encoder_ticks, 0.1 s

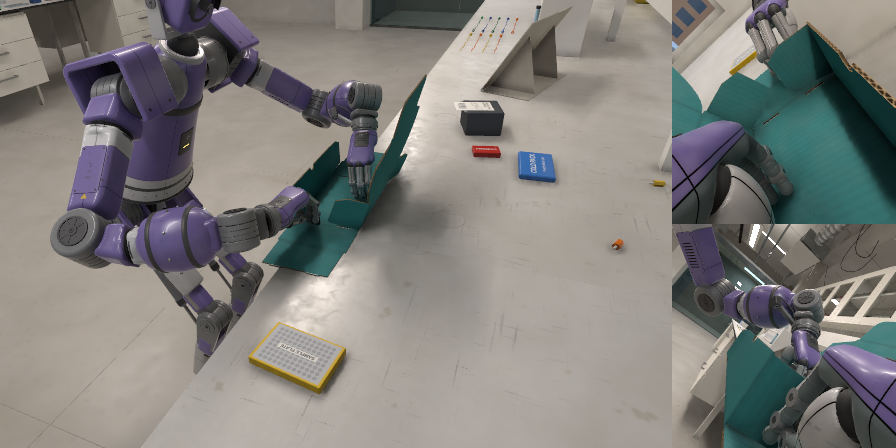R joints 42 53 -17 104 122 -60 -72, 449 -151 929, 16 60 -79, 14 78 61, 0, tips 14 50 116, 24 47 125, 4 48 124, -12 51 122. L joints 75 29 -42 101 70 -81 -32, 514 40 918, 11 0 -99, -18 98 -2, 40, tips 15 -19 124, 21 -74 126, 4 -74 125, -12 -75 122. Torso joints 412. Base. Camera 836 -922 1479, -31 77 -55, 93 36 -2
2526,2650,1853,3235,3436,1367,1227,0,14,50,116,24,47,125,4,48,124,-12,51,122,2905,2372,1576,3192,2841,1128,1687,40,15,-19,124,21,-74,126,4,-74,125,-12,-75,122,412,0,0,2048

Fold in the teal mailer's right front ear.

2676,2610,1751,3191,3376,1292,1307,0,10,41,119,25,52,126,4,50,125,-13,51,122,2893,2373,1571,3184,2836,1137,1677,25,18,-23,125,21,-73,126,3,-74,125,-12,-75,122,411,0,0,2048
